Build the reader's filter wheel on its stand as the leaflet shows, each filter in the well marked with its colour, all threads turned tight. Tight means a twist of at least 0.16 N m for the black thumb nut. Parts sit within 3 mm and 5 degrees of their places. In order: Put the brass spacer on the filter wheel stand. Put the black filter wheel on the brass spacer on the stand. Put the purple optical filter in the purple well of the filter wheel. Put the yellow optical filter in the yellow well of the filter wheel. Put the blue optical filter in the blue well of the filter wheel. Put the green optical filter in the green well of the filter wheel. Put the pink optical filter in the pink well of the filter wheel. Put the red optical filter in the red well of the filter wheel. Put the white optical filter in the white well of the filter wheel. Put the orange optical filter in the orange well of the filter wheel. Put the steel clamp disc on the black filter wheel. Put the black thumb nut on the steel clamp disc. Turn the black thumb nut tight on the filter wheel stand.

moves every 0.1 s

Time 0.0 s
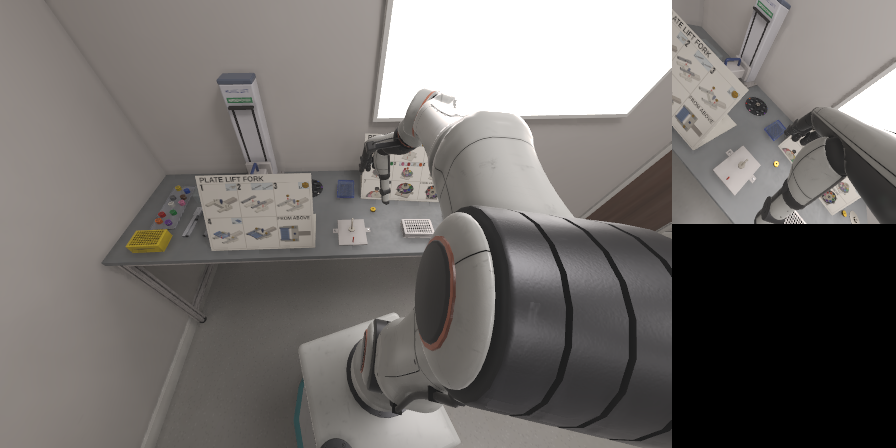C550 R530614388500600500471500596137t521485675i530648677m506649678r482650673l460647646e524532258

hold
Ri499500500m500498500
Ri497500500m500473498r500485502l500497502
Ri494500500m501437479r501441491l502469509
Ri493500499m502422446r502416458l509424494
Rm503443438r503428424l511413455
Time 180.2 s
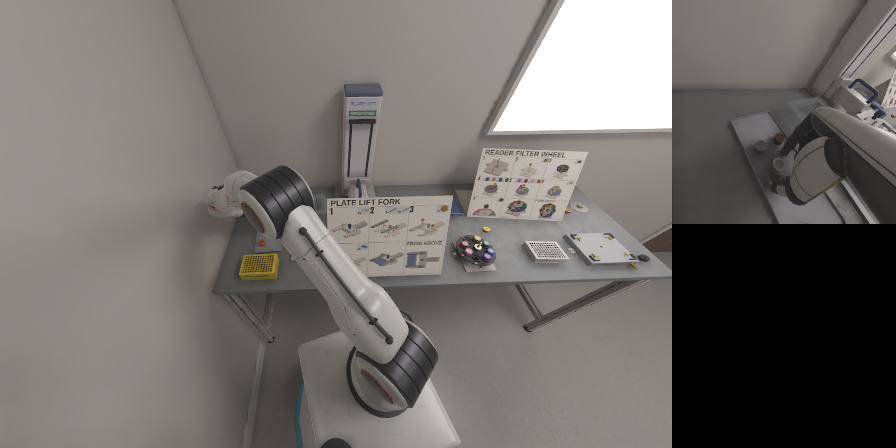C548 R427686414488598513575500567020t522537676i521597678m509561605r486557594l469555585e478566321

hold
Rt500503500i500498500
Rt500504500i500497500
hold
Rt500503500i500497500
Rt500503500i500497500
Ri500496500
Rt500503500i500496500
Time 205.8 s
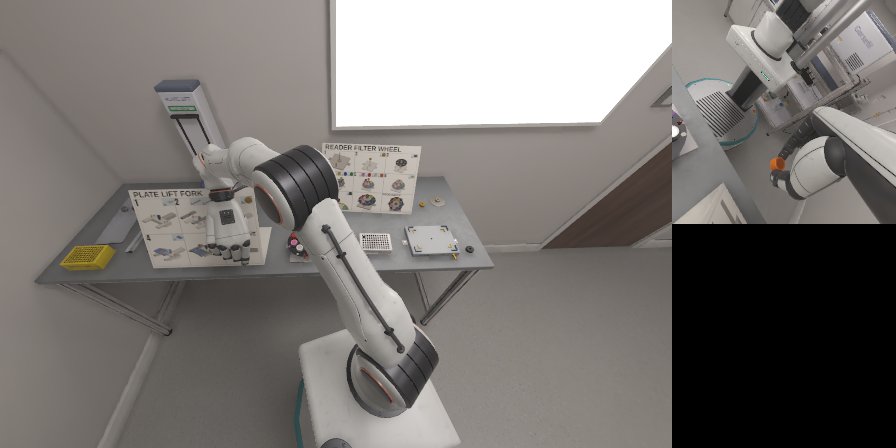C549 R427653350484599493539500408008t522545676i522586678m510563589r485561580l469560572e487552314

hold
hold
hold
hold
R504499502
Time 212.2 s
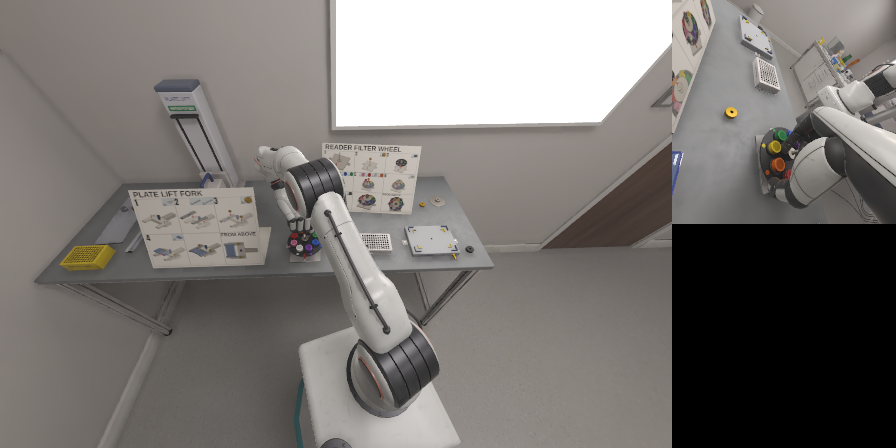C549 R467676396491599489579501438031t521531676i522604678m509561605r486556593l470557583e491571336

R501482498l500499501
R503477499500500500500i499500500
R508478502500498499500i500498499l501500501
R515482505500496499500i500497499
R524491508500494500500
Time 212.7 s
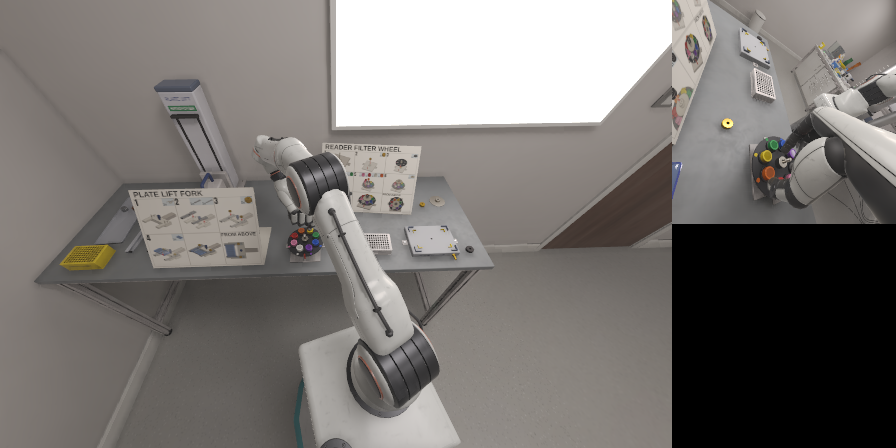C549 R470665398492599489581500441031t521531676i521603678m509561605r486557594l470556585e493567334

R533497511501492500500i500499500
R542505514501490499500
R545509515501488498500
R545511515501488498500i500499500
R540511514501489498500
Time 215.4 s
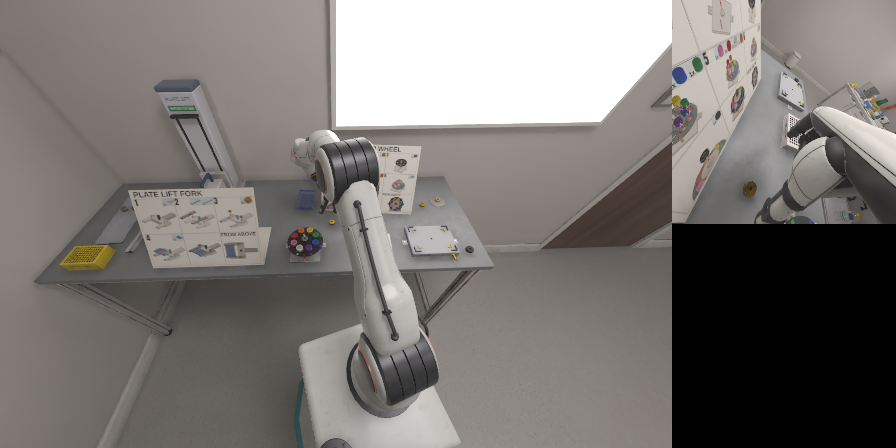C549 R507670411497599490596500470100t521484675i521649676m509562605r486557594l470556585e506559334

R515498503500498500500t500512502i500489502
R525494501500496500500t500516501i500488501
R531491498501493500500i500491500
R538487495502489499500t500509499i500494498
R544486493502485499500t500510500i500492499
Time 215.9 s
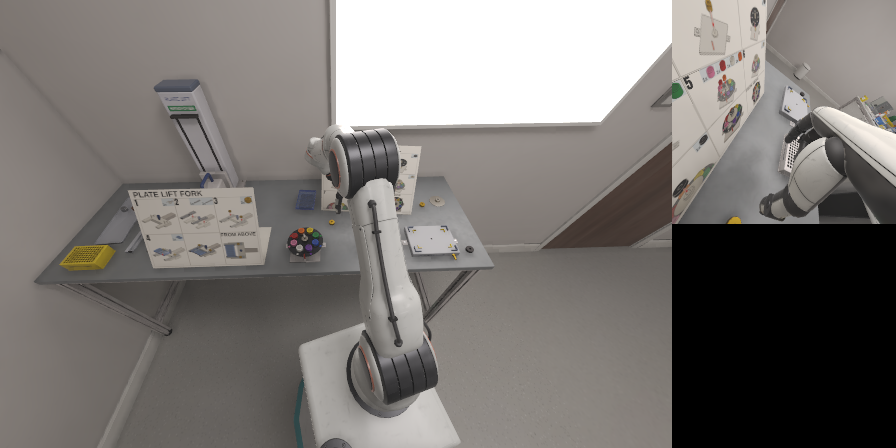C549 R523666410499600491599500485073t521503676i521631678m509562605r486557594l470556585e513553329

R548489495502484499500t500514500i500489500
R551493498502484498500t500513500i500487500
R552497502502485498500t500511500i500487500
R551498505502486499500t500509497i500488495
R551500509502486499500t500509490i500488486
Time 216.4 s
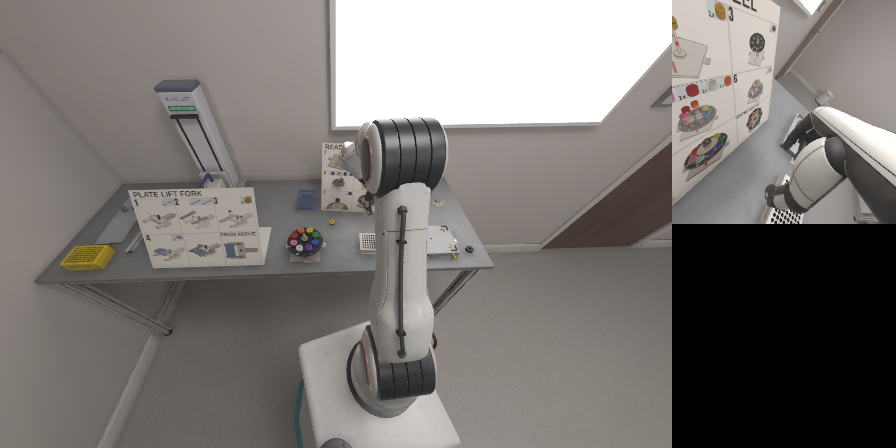C549 R551664411501600493599500514044t521521675i521611675m509562605r486557594l470556585e524543319

R550501512502486498500t501509484i502488479
R549502514502487498500t501506486i502490484
R548502516502488499500t501503491i502496492
R549503519503487499500t501507493i500497499
R547504521503488499500t500502498i500498499
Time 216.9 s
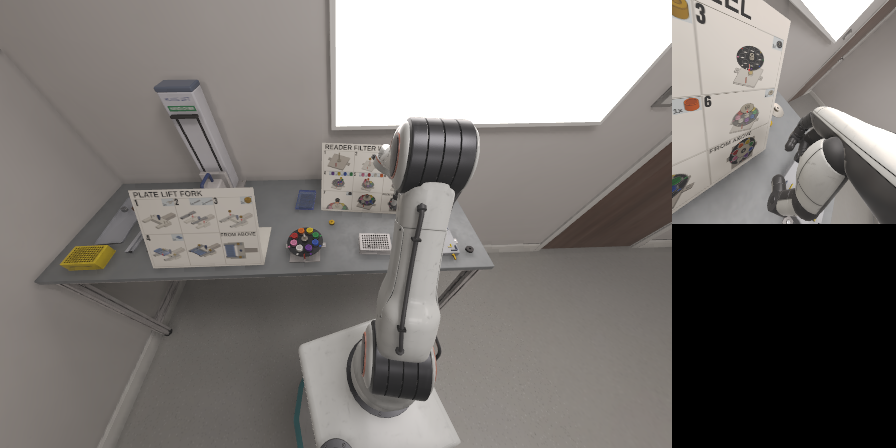C549 R578666421503600496592499539027t523532657i523599657m509562605r486557594l470556585e534544320

R545505522503489499500t500503499i501496499m500500498r500500498l500500498
R545505524503489499500t500501498i500498500m500501500r499500500l500499500
R545505525503488499500t501503497m500500501
R544506526503489499500t501503498m500500501r500500501l500500501
R543507527503490500500t501503499
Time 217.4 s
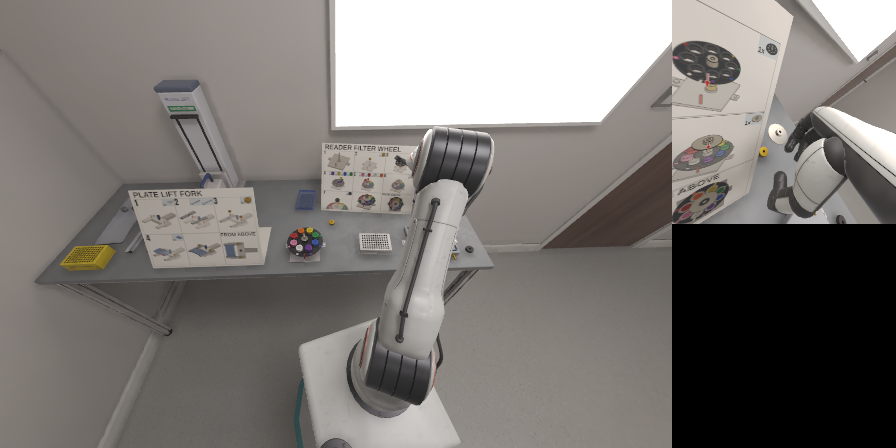C550 R599671435503600499581498558023t524535655i524597657m509562606r486557594l470555585e544552327

R542508528502490500500t500502500
R541509528503490499500
R539511528503490499500
R534513524503492500500
R528515520503494500500
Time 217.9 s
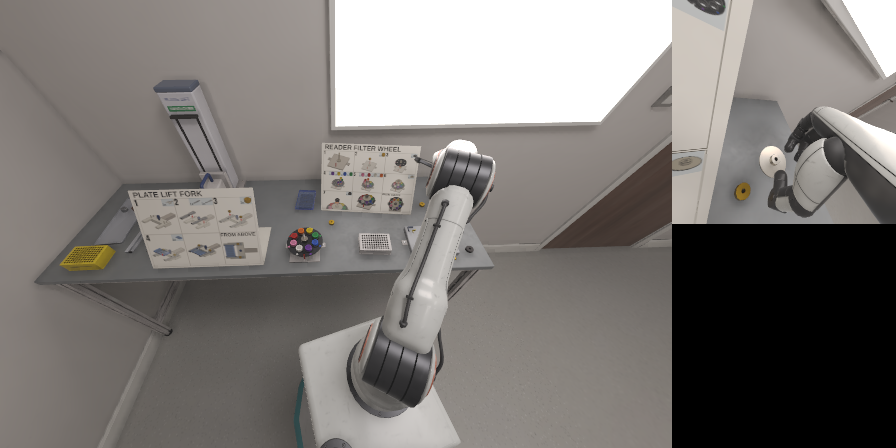C550 R620678449502600500570498572021t524537655i524597657m509562605r486557594l470556585e557567336

R519517514503495499500
R511517508
R505514503
R501509501
R499504500501500500500
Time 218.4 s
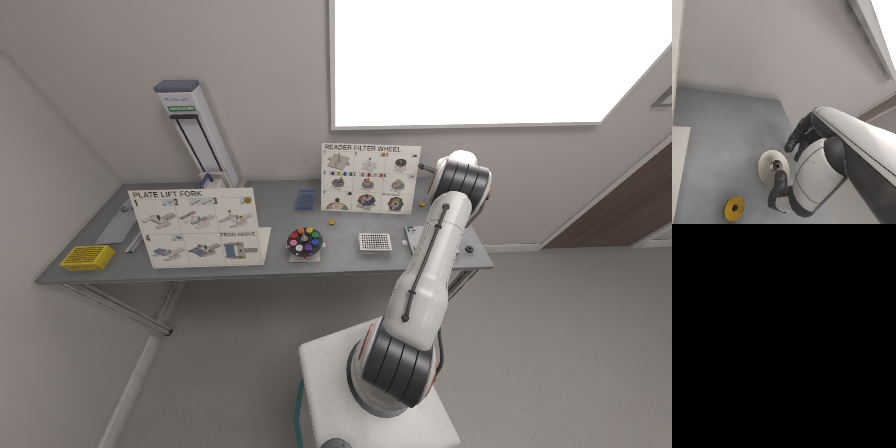C550 R624685452502600502567497574021t524537655i524597657m509562605r486557594l470556585e561576340

hold
hold
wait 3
R498499499
hold
R499498499
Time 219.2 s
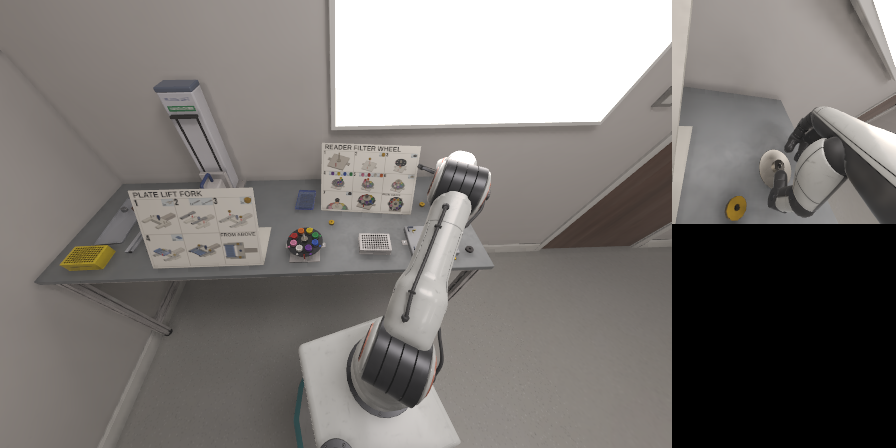C550 R624686453502600503567497574021t524537655i524597657m509562605r486557594l470556585e561576340

hold
hold
hold
R500501498
R501503497
R501504496
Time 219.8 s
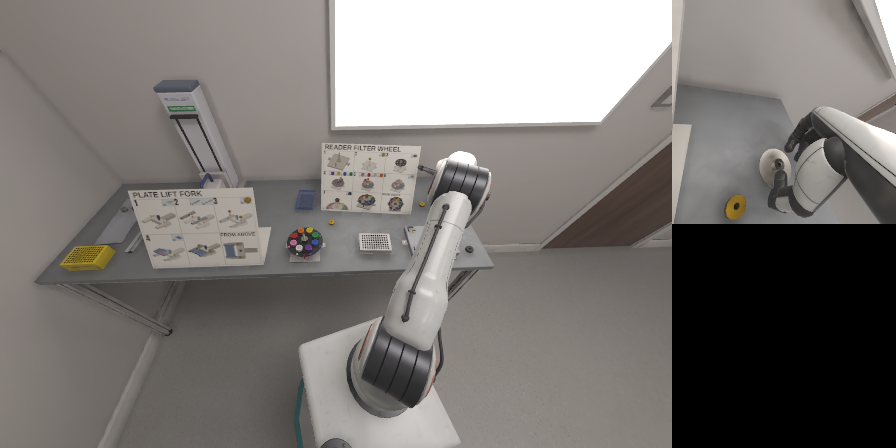C550 R624687452502600503567497574021t524537655i524597657m509562605r486557594l470556585e562576340

R501503497
R500504498
R500504499
R499504499
R499504499
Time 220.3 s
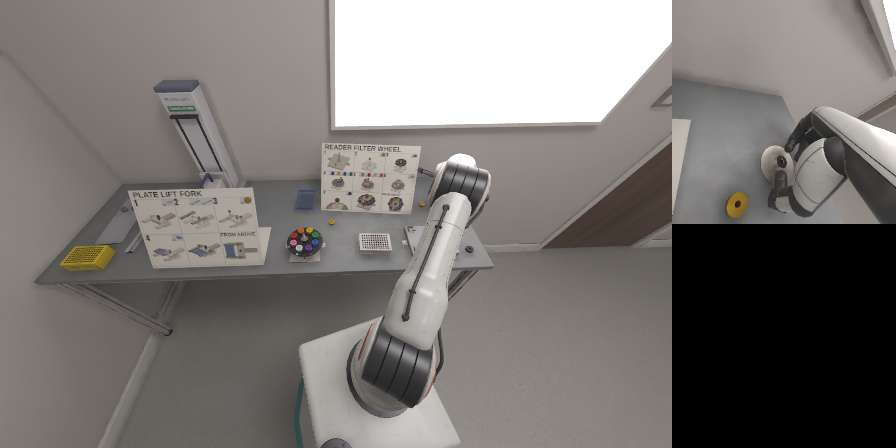C550 R624690452502600503567497574021t524537655i524597657m509562605r486557594l470556585e562577341

R499503499
R500502499
R500501499
R500501499
R499501499
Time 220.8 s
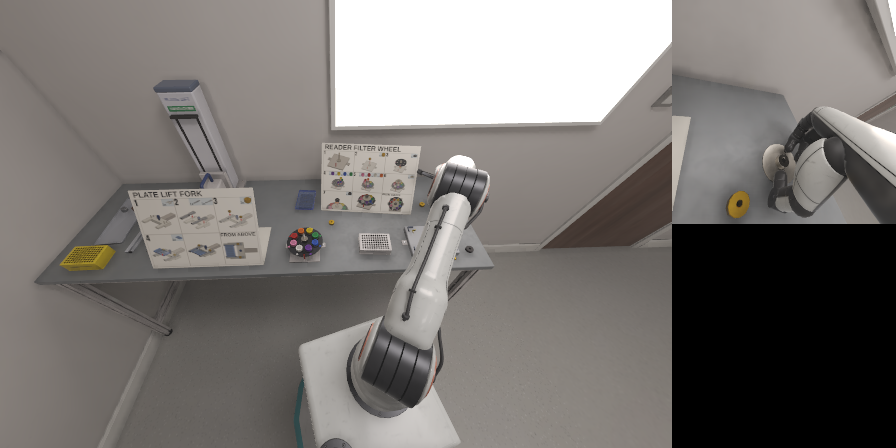C550 R624692452502600503567497574021t524537655i524597657m509562605r486557594l470556585e562578341

R499501499
R499502499
hold
R499499499
hold
hold
Rt501500500
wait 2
R500499498t500502501i500497500
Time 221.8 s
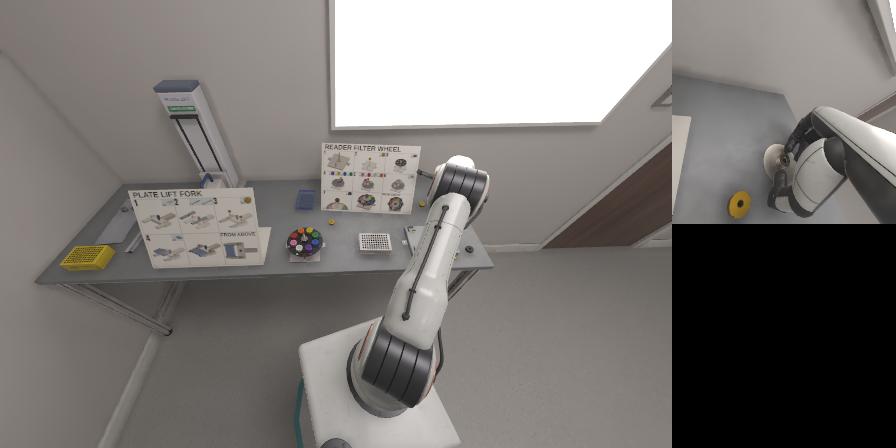C550 R624692452502600503567497574021t524537654i524596657m509562605r486557594l470556585e562578341

Rt500505500i500495500
Ri501495500
Ri501495500
Ri501495500
R499500499t500501500i500495500
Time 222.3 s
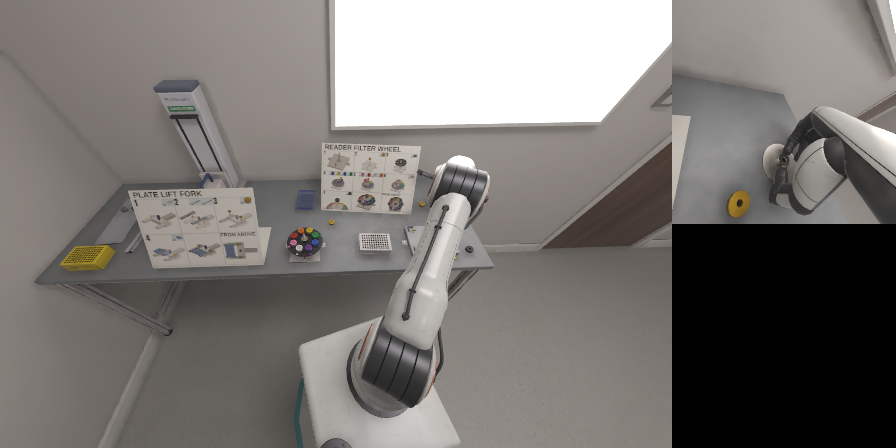C550 R625692452502600503567497574012t524542654i525589657m509562605r486557594l470556585e562578341

Rt500502500i500495500
Rt500503500i500495500
Rt500504500i501495500
Rt500499500i501495500
Rt500501499i500498499r500500499
Rt501504498i501496498m500500497r500501496l501500497
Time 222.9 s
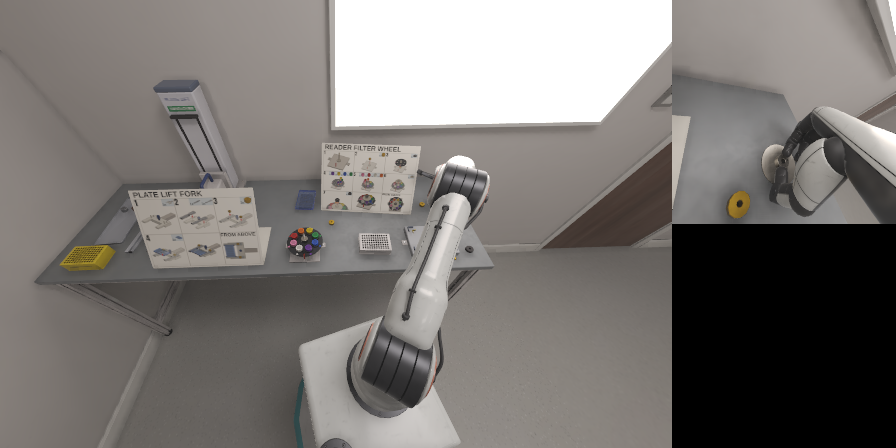C550 R624692452502600503567496574009t524543654i525585656m509562605r486557594l470556584e562578341

Rt501508497i501495497m500499495r500500496l501501496
Rr500500496
Rt501508498i501493498m500500495r500500496l501501496
Rm500500495r500500496
Rr500501496l501501497
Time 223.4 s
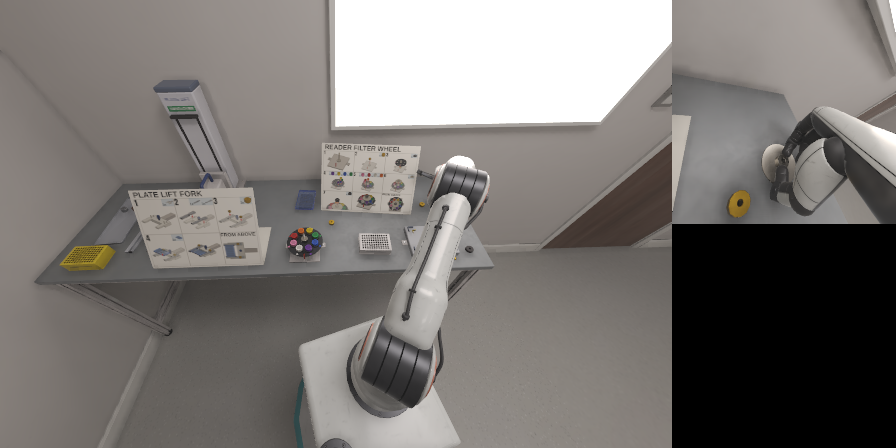C550 R624692452502600503567496574006t524545654i526584656m509561597r486557587l470557578e562578341

Rm500500496r500501496l500501497
Rm500500496r500501496l500501497
R499498499
R499495499m500501496r499501496l500501497
R499490499
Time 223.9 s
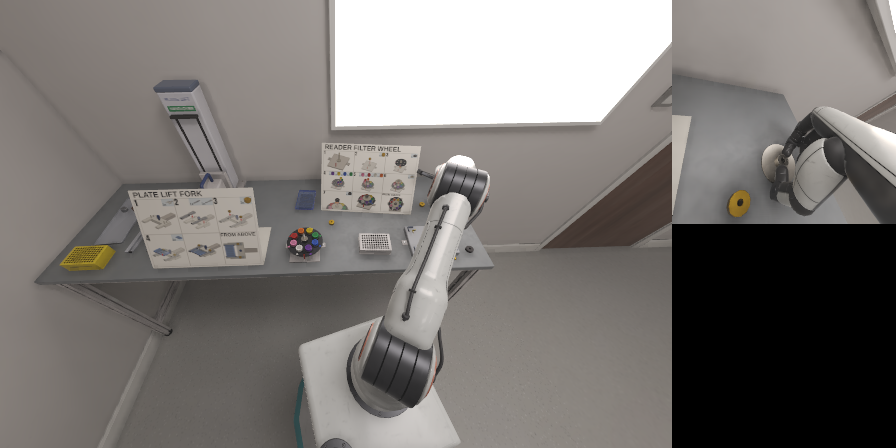C550 R624691452502600503567497574007t524545654i526584657m509562591r486559581l469559574e562578341

R499480499
R499472498i501493496m500502498r500502499l500501499
R495465496
R490462492
R484462487
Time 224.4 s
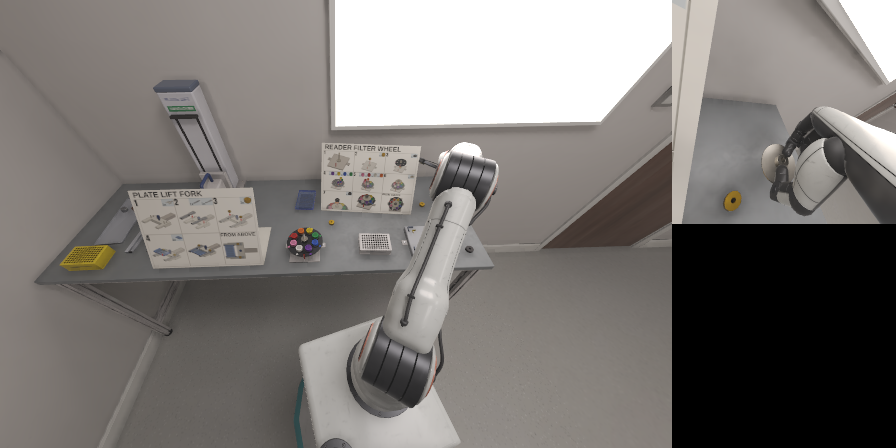C550 R621675449503600503567496574008t524545654i525584656m509564589r486560580l469560573e559569337

R478468482
R470475476
R464480472499500500500
R459486469
R457490467
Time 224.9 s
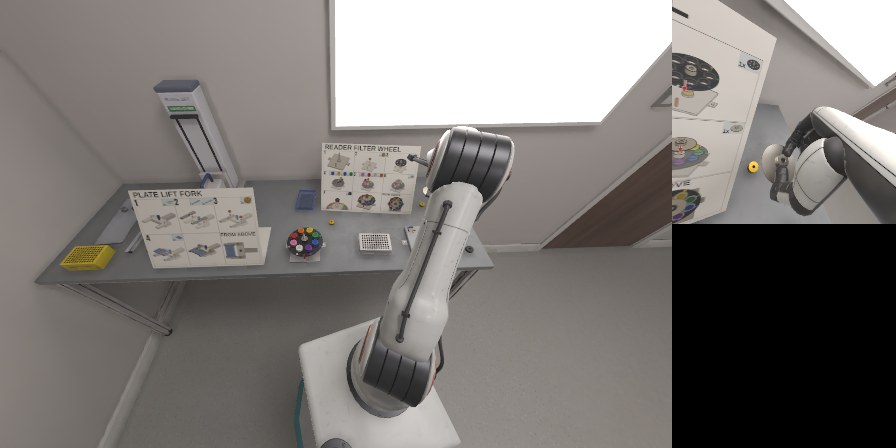C550 R603664436503600504567495574008t524545654i525584656m509564589r486560580l469560573e549551324

R456494467
R455495468
R455496469
R453497469
R453497470
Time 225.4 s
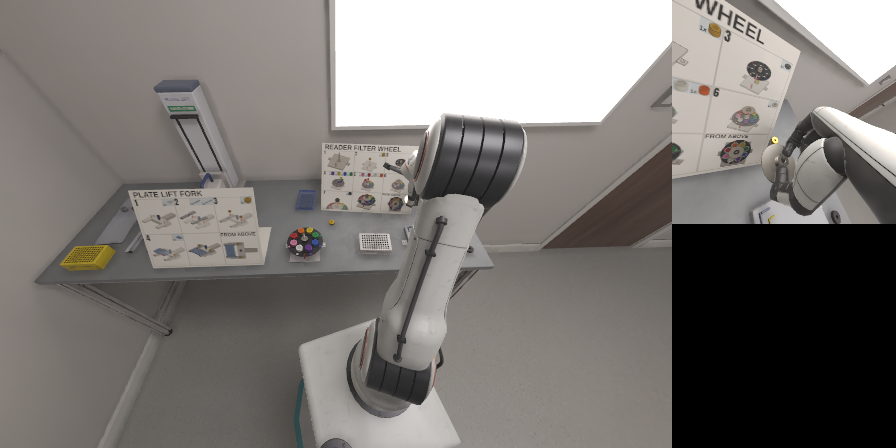C550 R579661419503600504567495574008t524545654i525584656m509564589r486560580l469560573e537539309

R453498471
R453499472
R453499473
R451499474499500501500
R451500475
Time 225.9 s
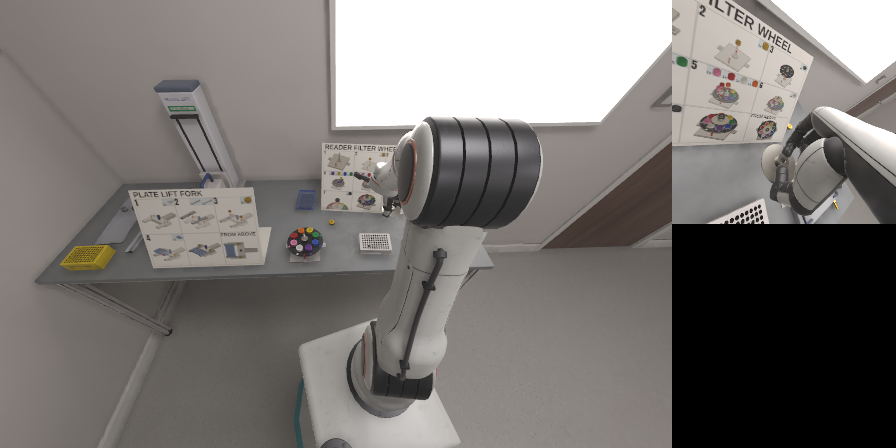C549 R555660405504600504568495573008t524545654i525584656m509564589r486560580l469560573e531532295

R450500476
R451500478
R450501480
R449501482
R448501484
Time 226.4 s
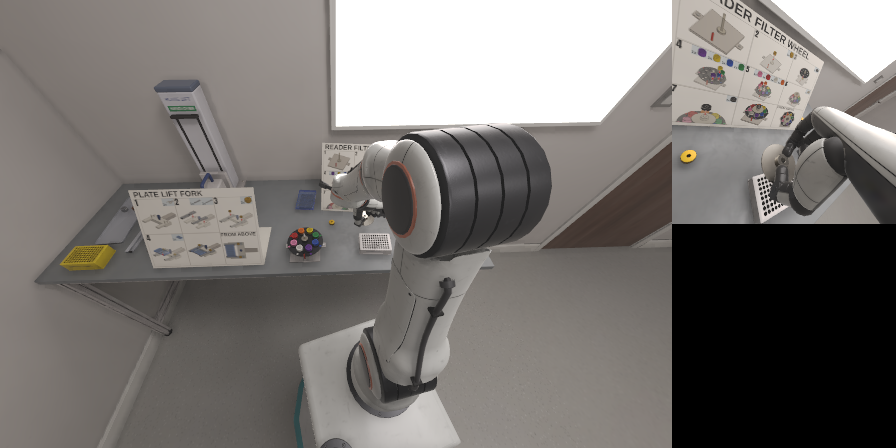C549 R531659395504600504568494573008t524545654i525584656m509564589r486560580l469560573e526531287

R447501484
R448501486
R447501488
R447501490
R446501491
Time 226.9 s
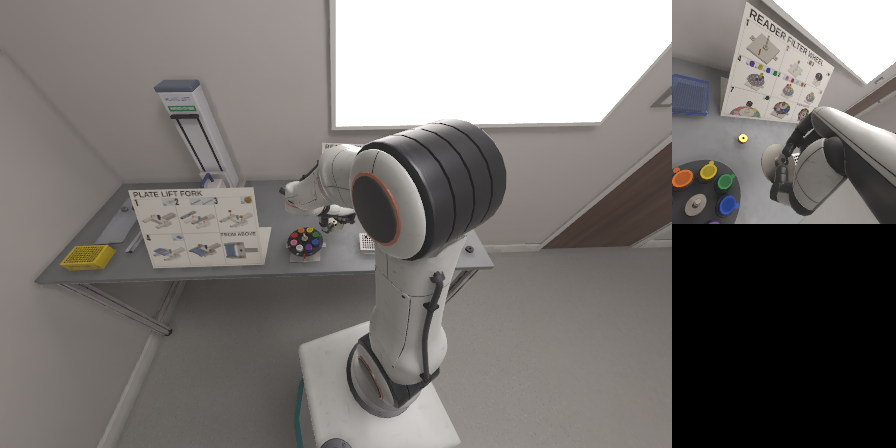C549 R499660388504600504568495573008t524545654i525584656m509564589r486560580l469560573e519531289

R447501493
R448501494
R454504496
R462507497
R474512498
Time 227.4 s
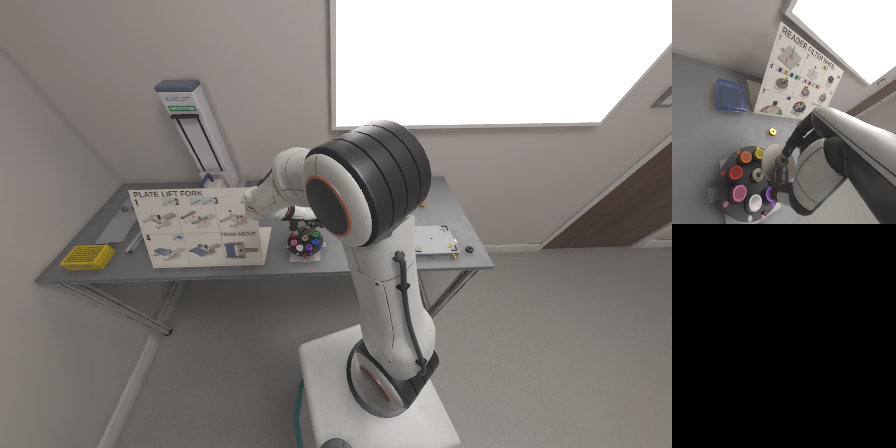C549 R475663385504600503568495573008t524545654i525584656m509564589r486560580l469560573e509535295

R485515499
R493514500
R498510500
R501505499
hold
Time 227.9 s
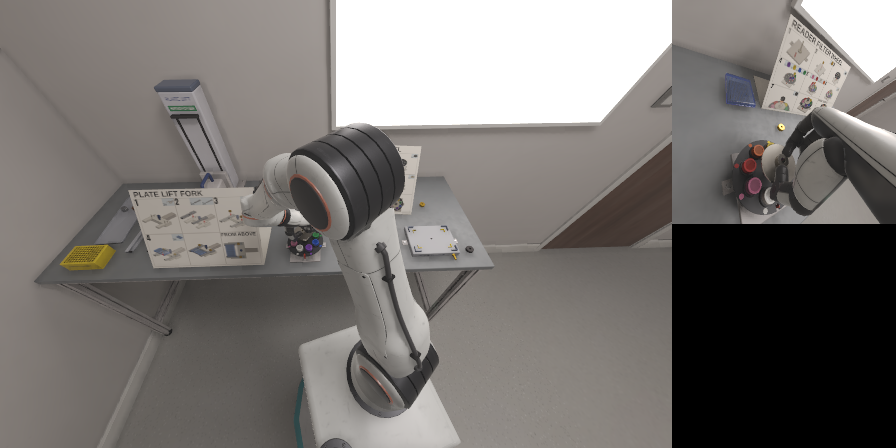C549 R472669385503600502568496573008t524545654i525584656m509564589r486560580l469560573e504537299

hold
hold
hold
R502499500
hold
hold
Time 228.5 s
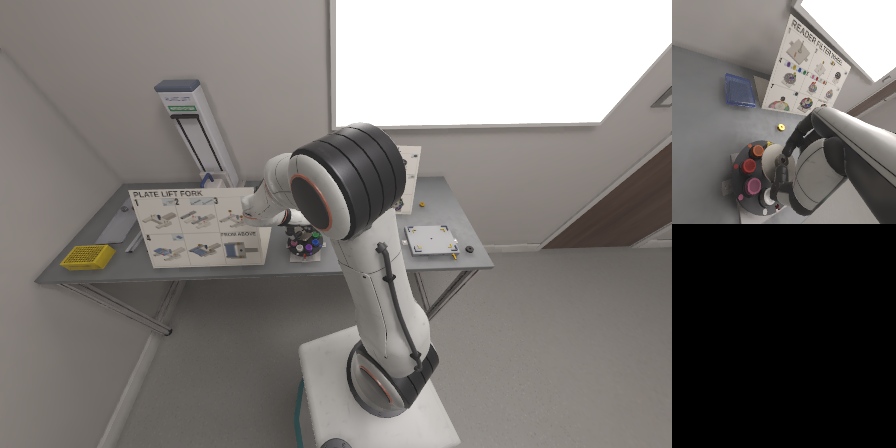C549 R472669385503600502568496573008t524545654i525584656m509564589r486560580l469560573e504537299

hold
R502500500
R503501500
R504502499
R503503499
R501504500
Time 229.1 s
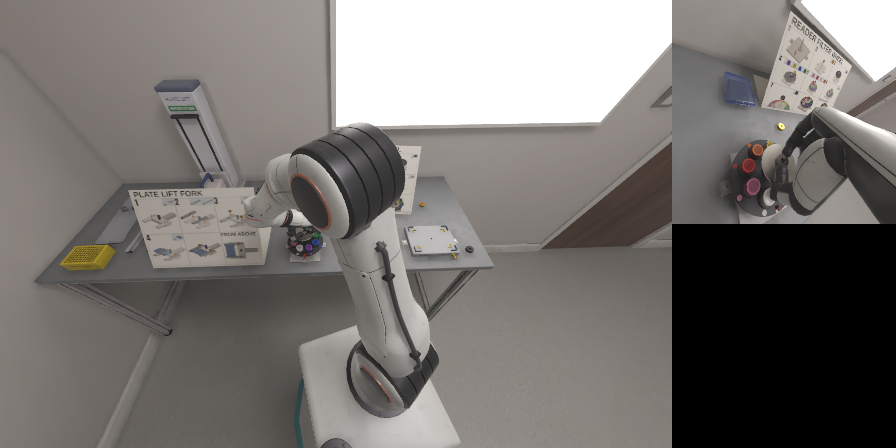C549 R473670386503600502568496573008t524545654i525584656m509564589r486560580l469560573e504537299

R501505500
R501504499
R501504499
R501504500
R501504500
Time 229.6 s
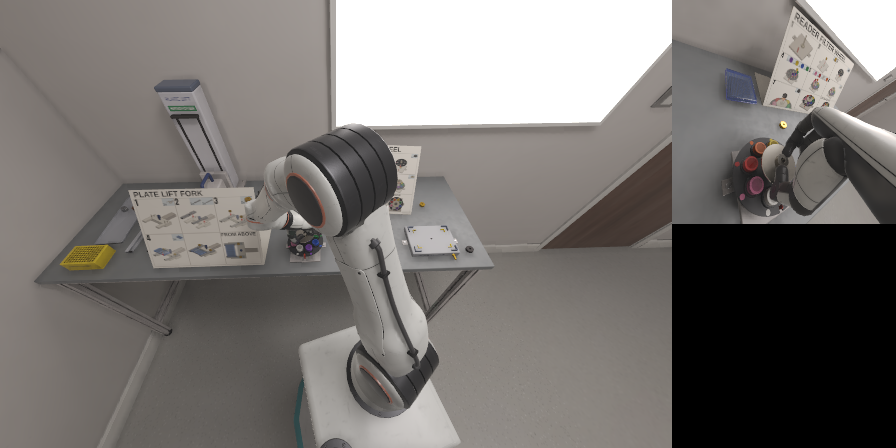C549 R473673386503600502568496573008t524545654i525584656m509564589r486560580l469560573e503538301

R501504499
R501504499
R501504499
R501504500i501494498r499501499
R501504500
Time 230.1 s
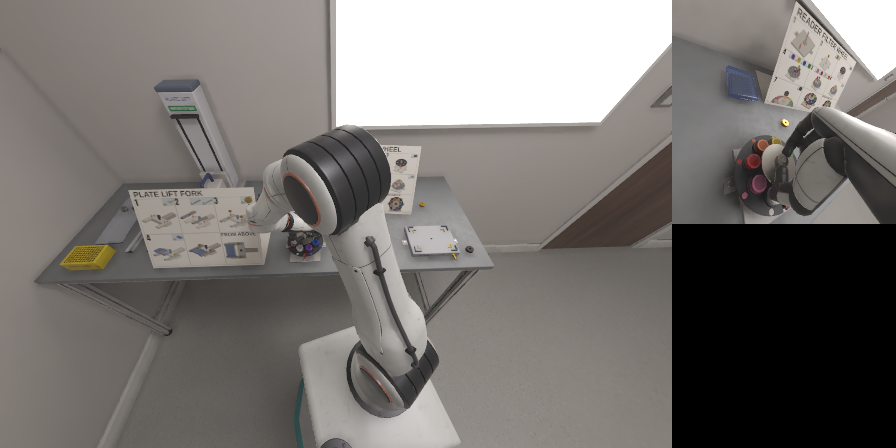C549 R473676386503600502568496573008t524545654i525584657m509564589r486561580l469560572e501539302

R501503500
R501503499
R501503499
R501502500
hold
R501499499
hold
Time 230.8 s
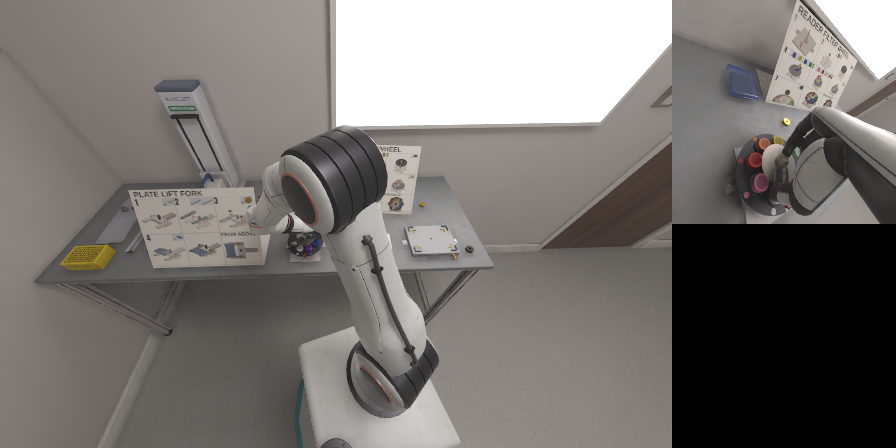C549 R473678386503600502568496573008t524545654i525584657m509564589r485561579l469560572e500540303

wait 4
Rt501505498i501496498
R501498500t500501500i500499500
Rt500499500i500501500
R501497500t500498500i500501500
R501494499t500498499i500502499
R501489499t500498499i500502499
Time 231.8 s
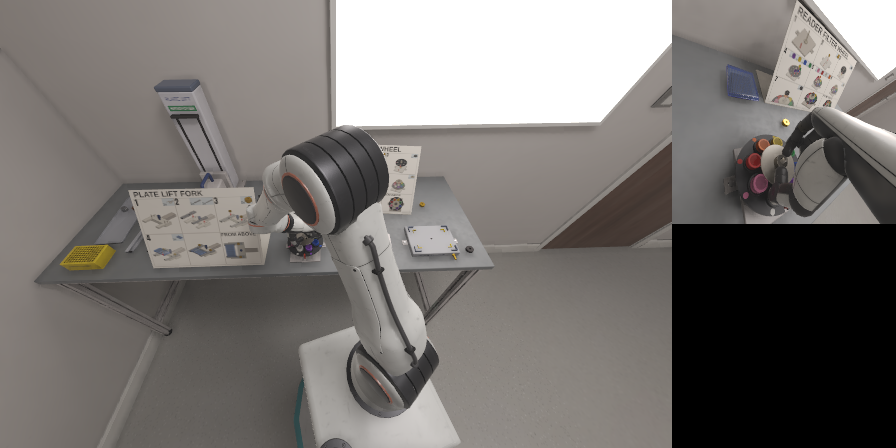C549 R473676386503600502568496573011t524543654i525586657m509564589r485561579l469560572e501540302

R502483499t500494500i499508500m500499504r500499502l500499502
R504479499t499488503i498513500m500498509r501495505l501497507
R510480499t498488505i498514502m500497511r500497508l501498505
R517484499500499500500t499493501m500499510r500499505l501498507
R526490500500498500500t499498500m500500507r500500504l501499505
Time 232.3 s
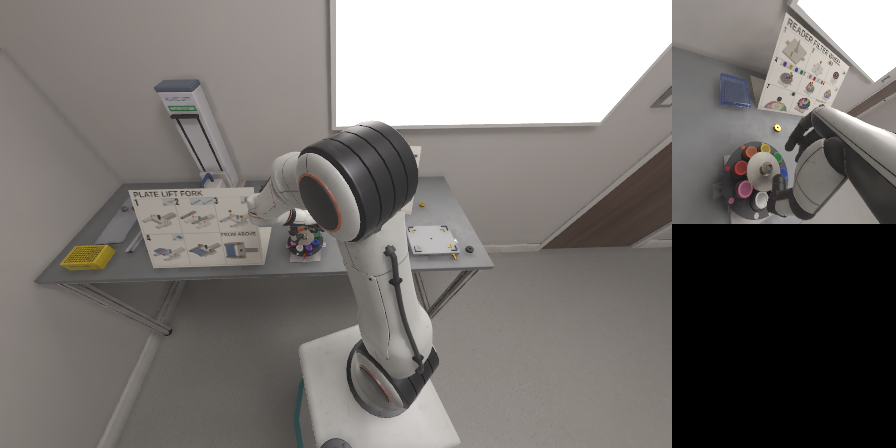C549 R477667385503600503567496574030t523530658i523601658m509561600r486557586l469557579e507536297

R534497499500497500500m500501505r500500503l501498504
R542504499500497500500r500500503l501499504
R547508498500497500500r500500503
R547509498500497500500r500500503
R542509498500497500500r500500503
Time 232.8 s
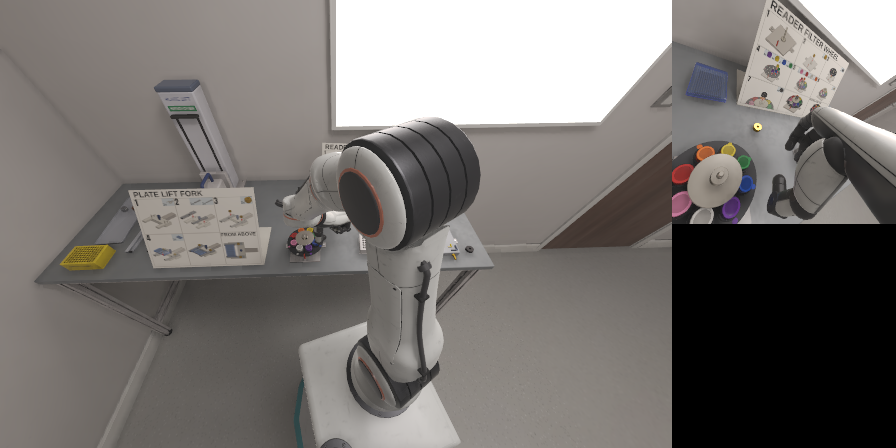C549 R499669385502600502562498578031t523530657i523602658m509562605r486557591l470555585e517532291

R532509499
R524509499501498499500
R519502499r500500501
R516494499
R513491500
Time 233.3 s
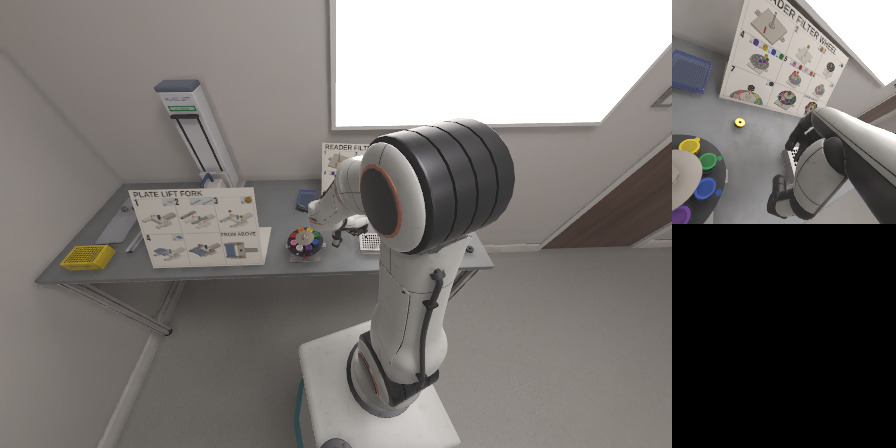C549 R512671384501600502560497580031t523530657i523602658m509562605r486557594l470556585e522531289

R509493499
R505495499
hold
R500500500
hold
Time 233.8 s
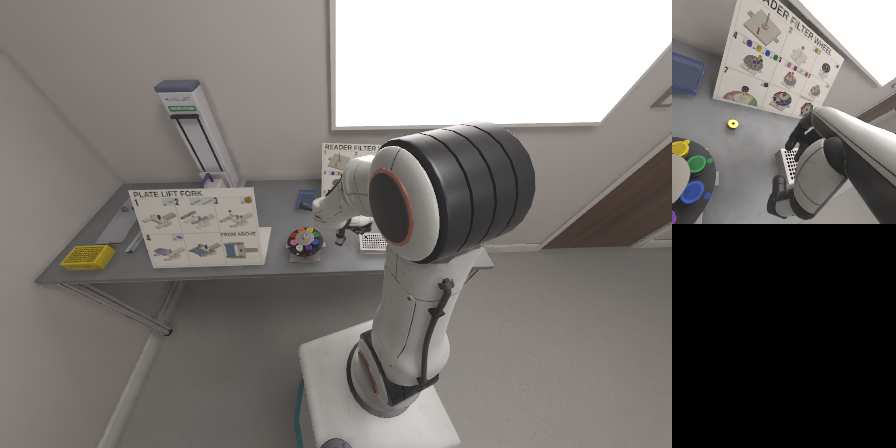C549 R514669384502600502560497580031t523530657i523602658m509562605r486557594l470556585e523531287

hold
hold
Rt500500501i499502502
Rt501492510i498511512
Rt502476519i497528519
Rt502463518i499538515
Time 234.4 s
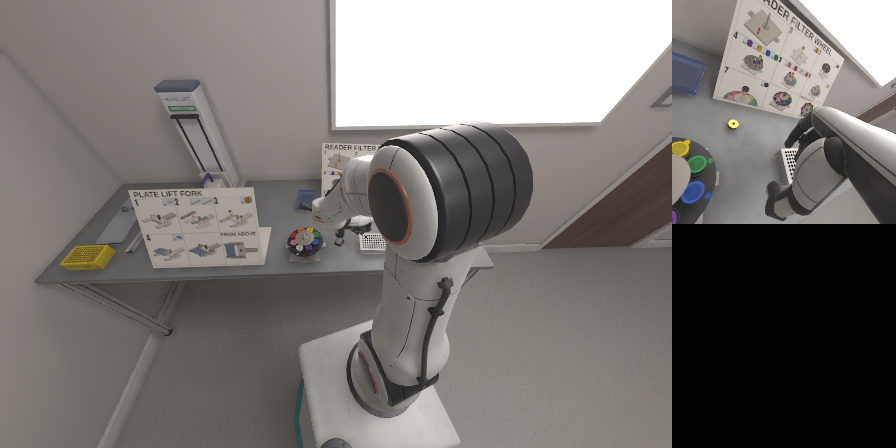C549 R514670384502600502560497580057t524515672i520624675m509562605r486557594l470556585e523531287

Rt500464508i501531505
Rt498479500
Rt497491499i501506499
Rt497496499
Rt499497500
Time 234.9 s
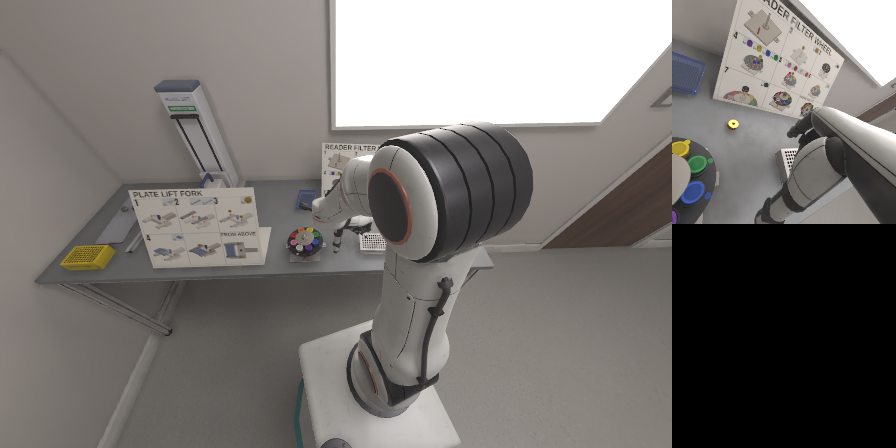C549 R514670384502600502560497580099t521485675i522648676m509562605r486557594l470556585e523531287

hold
R505499500t500511501i500496501
R512499500t500516502i500490502
R519496500i500487501
R526491502500499500500i500492499
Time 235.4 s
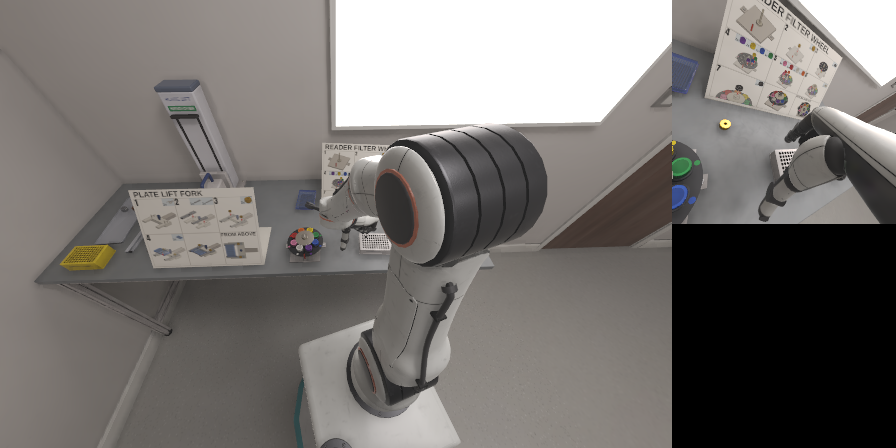C549 R520668385502600502560497580078t521498677i522633680m509562605r486557594l470556585e524531286

R531483504i500496498
R532476507500498500500i500495499
R533469511500497500500t500501498i500490500
R535465513500497500500t500507499i500488500
R537465513500497500500t500510500i500489500
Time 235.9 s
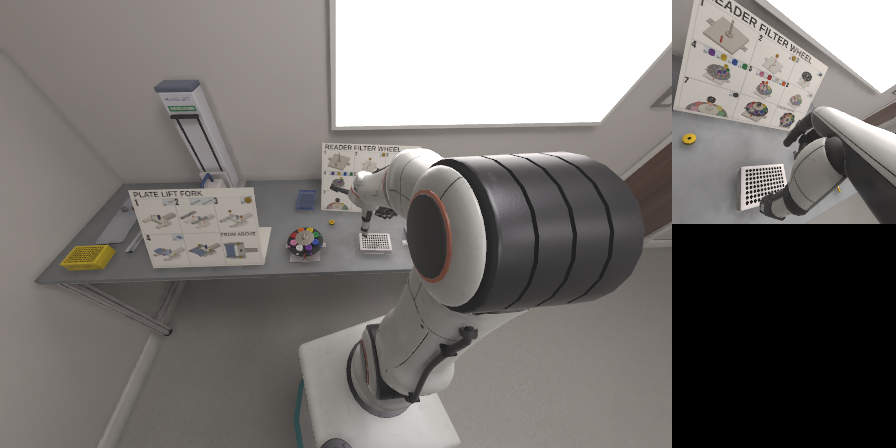C549 R539653390500600502556498583065t522505677i522620678m509562605r486557594l470556585e529529275

R540469512499497499500t500511500i500489500
R543474511500497499500t500511500i500488500
R546478509500497499500t500510500i500488500
R546483506500497499500t500510500i500488500
R545487505500497499500t500510500i500495500
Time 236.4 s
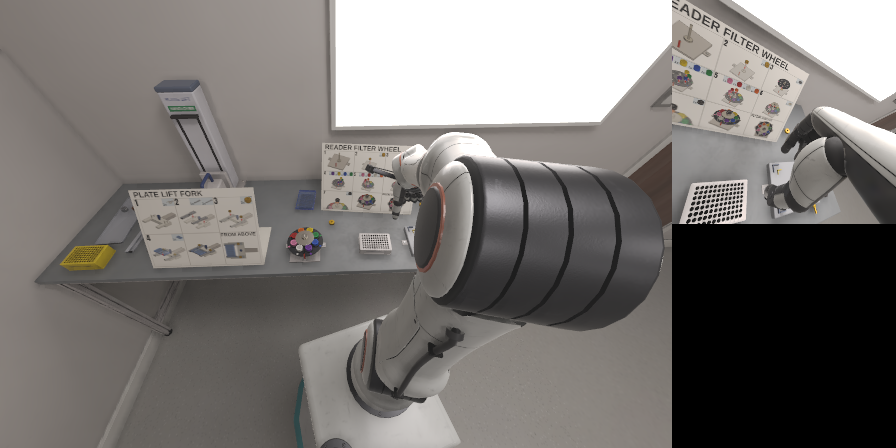C549 R563641396500600501550499586041t522521677i522603678m509562605r486557594l470556585e529529274

R544490503500497499500t500510500i500495500
R543493502500497499500t500511500i500496500
R543495500500497499500t500500499i500497500
R543497498500497500500t500504499i500492499m500500499r500500498l500500498
R543500497500496500500t500503500i499499500m500500501r499500500l501500500
